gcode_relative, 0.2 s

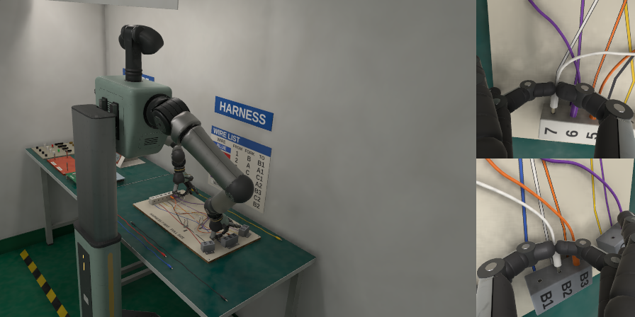R 393 -209 31, 47 17 -87, 88 -7 46, 0, tips 0 -10 129, 23 77 145, 0 7 131, -23 87 141. L 468 215 35, 3 -20 -98, -100 -6 -2, 0, tips 0 9 129, 23 -89 140, 0 -7 131, -23 -78 145. Base. Camera -666 -1316 977, 67 66 -34, 72 -68 9

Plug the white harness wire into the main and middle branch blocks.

T1 G91 G1 X0.5 Y-3.8 Z-0.2
T2 G91 G1 X-0.2 Y4.8 Z-1.1 A0.7 B-0.3 C0.0 S0.5
